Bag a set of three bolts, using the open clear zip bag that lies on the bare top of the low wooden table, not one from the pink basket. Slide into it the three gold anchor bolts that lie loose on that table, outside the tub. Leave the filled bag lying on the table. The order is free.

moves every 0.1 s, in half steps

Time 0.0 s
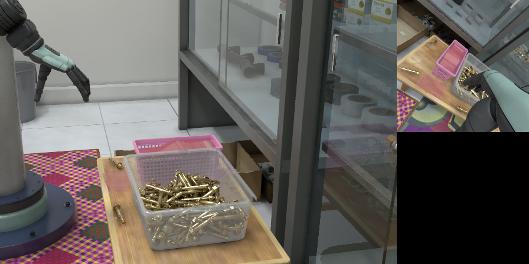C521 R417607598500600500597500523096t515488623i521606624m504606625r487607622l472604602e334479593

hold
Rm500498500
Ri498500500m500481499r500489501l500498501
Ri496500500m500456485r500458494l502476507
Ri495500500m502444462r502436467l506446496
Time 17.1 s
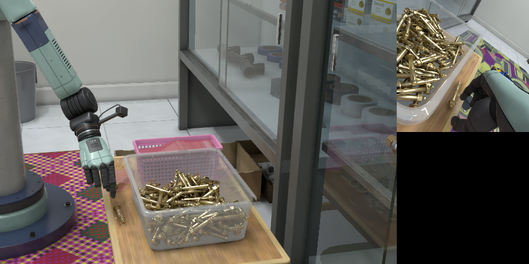C521 R449663579517598495535489407019t515523624i515570625m507544574r490541566l479539560e382531602

hold
R506498487503526496500
R511498476507550491500e507518509
R514496468510572487500e510526515
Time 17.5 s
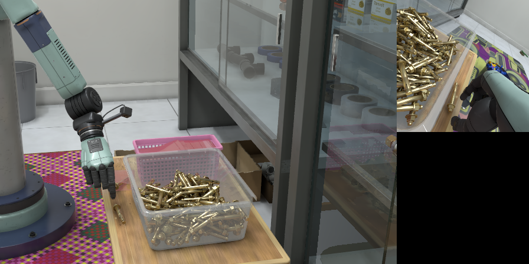C521 R450662577519598494520490403019t515523624i515570625m507544574r490541566l479539560e383532603

R512498468510578487500e521524519
R512500470510574487500e536518525
R512502472508568487500e538520529
R511514474505552489500e539524533
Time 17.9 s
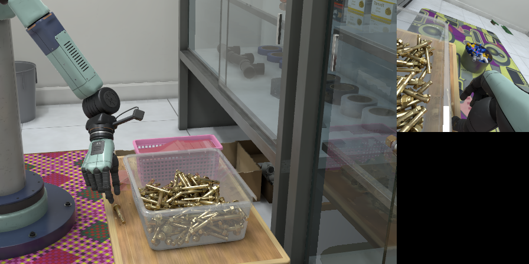C521 R452662572524597491478496402019t515523624i515570625m507544574r490541566l479539560e387536607

R511526478503536492500e537532537
R512536484499518496500
R511540490500508498500
R509538495
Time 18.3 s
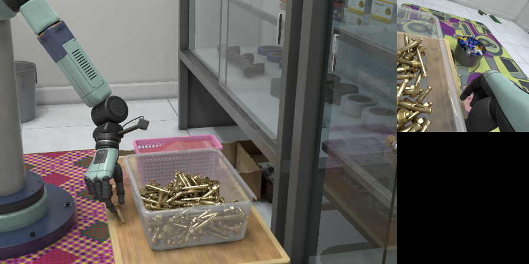C521 R454668569525596488467497406019t515523624i515570625m507544574r490541566l479539560e393542612

R508534499t500505500i500496500
R506522499
Rt500505500i500496500
Rt500504500i500496500
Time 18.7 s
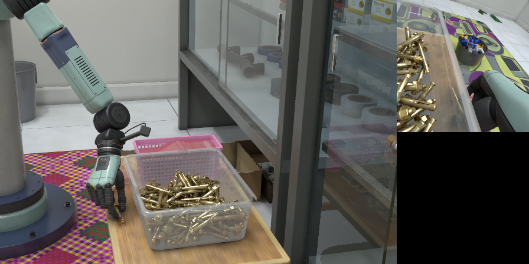C521 R455672569525596488467497406013t515527624i515567625m507544574r490541566l479539560e394546616

Rt500504500i500496500
Rt500504500i500496500
R500502500t499504500i500495500
Rt499505500i500495500
